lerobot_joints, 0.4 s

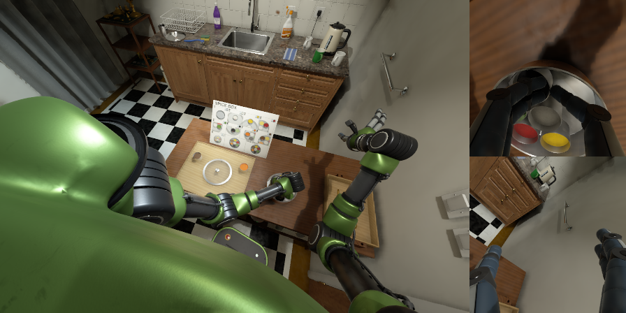R joints 0 23 115 16 -100 25, 718 -196 1250, 96 -3 -29, 24 -45 86, 126, tips 0 -75 146, 12 74 147, -12 74 147. L joints -38 14 74 -28 -101 -68, 458 -38 844, -4 -15 -99, 24 96 -16, 5, tips 0 12 145, 12 -11 146, -12 -10 146. Torso joints 738. Base. Camera 94 32 1729, 45 25 -86, 49 -87 0
{"right_j1.pos": 0.0, "right_j2.pos": 22.8, "right_j3.pos": 114.9, "right_j4.pos": 15.8, "right_j5.pos": -100.4, "right_j6.pos": 25.3, "right_grip.pos": 100, "right_thumb_x.pos": 0.0, "right_thumb_y.pos": -74.9, "right_thumb_z.pos": 145.6, "right_index_x.pos": 11.5, "right_index_y.pos": 73.7, "right_index_z.pos": 146.7, "right_middle_x.pos": -11.5, "right_middle_y.pos": 73.7, "right_middle_z.pos": 146.7, "left_j1.pos": -38.4, "left_j2.pos": 14.1, "left_j3.pos": 74.0, "left_j4.pos": -28.4, "left_j5.pos": -100.6, "left_j6.pos": -67.8, "left_grip.pos": 4, "left_thumb_x.pos": 0.0, "left_thumb_y.pos": 11.9, "left_thumb_z.pos": 144.7, "left_index_x.pos": 11.5, "left_index_y.pos": -10.6, "left_index_z.pos": 145.7, "left_middle_x.pos": -11.5, "left_middle_y.pos": -10.3, "left_middle_z.pos": 145.7, "t1.pos": 738.2, "forward.pos": 0.0, "left.pos": 0.0, "turn_left.pos": 0.0}

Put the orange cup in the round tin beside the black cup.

{"right_j1.pos": -0.1, "right_j2.pos": 22.8, "right_j3.pos": 114.9, "right_j4.pos": 15.8, "right_j5.pos": -100.4, "right_j6.pos": 25.3, "right_grip.pos": 100, "right_thumb_x.pos": 0.0, "right_thumb_y.pos": -74.8, "right_thumb_z.pos": 145.6, "right_index_x.pos": 11.5, "right_index_y.pos": 73.6, "right_index_z.pos": 146.8, "right_middle_x.pos": -11.5, "right_middle_y.pos": 73.6, "right_middle_z.pos": 146.8, "left_j1.pos": -35.7, "left_j2.pos": 12.0, "left_j3.pos": 83.8, "left_j4.pos": -30.9, "left_j5.pos": -104.6, "left_j6.pos": -77.1, "left_grip.pos": 7, "left_thumb_x.pos": 0.0, "left_thumb_y.pos": 12.8, "left_thumb_z.pos": 144.7, "left_index_x.pos": 11.5, "left_index_y.pos": -13.2, "left_index_z.pos": 145.7, "left_middle_x.pos": -11.5, "left_middle_y.pos": -12.5, "left_middle_z.pos": 145.7, "t1.pos": 738.2, "forward.pos": 0.1, "left.pos": 0.0, "turn_left.pos": 0.0}
